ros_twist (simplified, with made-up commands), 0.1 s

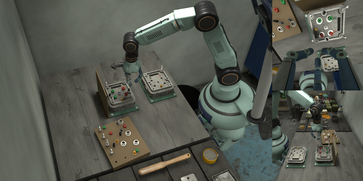R 431 -154 198, -1 0 -100, -65 -76 0, 27, tips 0 -21 146, 19 10 147, -18 11 146. Base. Camera 791 884 1287, -24 -64 -73, -94 34 1

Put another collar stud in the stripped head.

twist: {linear: {x: 0.109, y: 0.071, z: 0.021}, angular: {x: 0.08, y: -0.03, z: 0.73}}
gripper: {position: 0.026}
thumb: {thumb_x: 0.000, thumb_y: 0.000, thumb_z: 0.000}
index: {index_x: 0.000, index_y: 0.000, index_z: 0.000}
middle: {middle_x: 0.000, middle_y: 0.000, middle_z: 0.000}
cmd_vel: {linear: {x: 0.000, y: 0.000}, angular: {z: 0.00}}
